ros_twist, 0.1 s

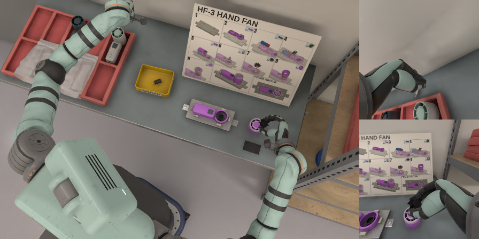R 580 -244 103, 8 72 -69, 99 -12 -1, 30, tips 12 16 105, 17 59 105, 3 59 105. L 657 373 115, 1 -3 -100, -82 -58 1, 0, tips 12 -35 104, 18 -41 105, 4 -42 104. Base. Camera 146 -215 1263, 24 18 -95, 56 -83 -2

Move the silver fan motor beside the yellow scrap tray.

right_twist: {linear: {x: 0.000, y: 0.000, z: 0.000}, angular: {x: 0.00, y: 0.00, z: 0.00}}
right_gripper: {position: 0.016}
right_thumb: {thumb_x: 0.000, thumb_y: 0.000, thumb_z: 0.000}
right_index: {index_x: 0.000, index_y: 0.000, index_z: 0.000}
right_middle: {middle_x: 0.000, middle_y: 0.000, middle_z: 0.000}
left_twist: {linear: {x: -0.004, y: 0.035, z: -0.008}, angular: {x: -0.04, y: -0.08, z: 0.22}}
left_gripper: {position: 0.000}
left_thumb: {thumb_x: -0.003, thumb_y: 0.038, thumb_z: 0.007}
left_index: {index_x: 0.002, index_y: -0.035, index_z: 0.008}
left_middle: {middle_x: 0.001, middle_y: -0.038, middle_z: 0.005}
cmd_vel: {linear: {x: 0.000, y: 0.000}, angular: {z: 0.00}}
